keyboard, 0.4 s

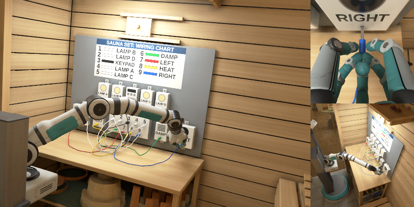R 194 522 1692, 25 74 62, 32 54 -78, 18, tips 0 -24 147, 24 -8 147, 5 4 145, 13 -17 93, -5 -4 145. Base. Camera 609, 2 17 98, 99 -11 0

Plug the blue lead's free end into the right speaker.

> d2 r2 w3 x1
